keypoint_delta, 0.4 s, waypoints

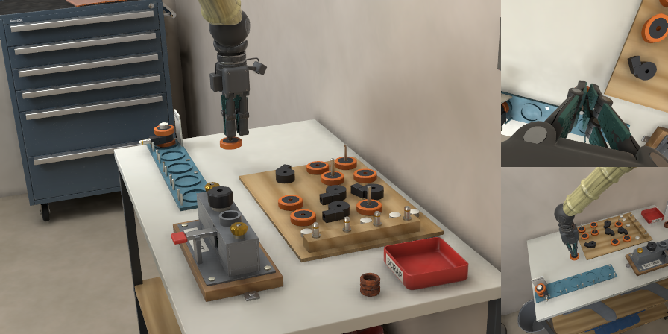R -66 586 1683, 0 100 0, 29 0 -96, 7. Camera 686, -2 38 93, 100 6 0

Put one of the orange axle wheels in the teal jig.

R395509592501501494497501505
